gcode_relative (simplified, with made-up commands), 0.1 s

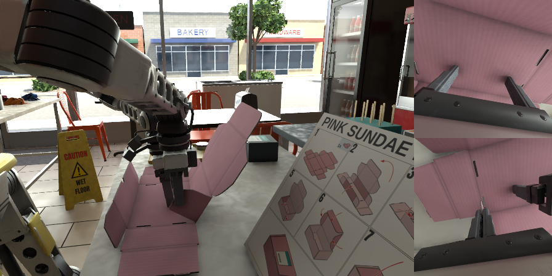R 441 -111 66, 4 0 -100, 9 100 0, 3. L 432 30 16, 14 -1 -99, 9 100 0, 100. Base. Camera 385 -688 357, 20 95 -25, 98 -21 -2

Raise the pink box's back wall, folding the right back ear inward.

T1 G91 G1 X-5.7 Y0.1 Z-6.3
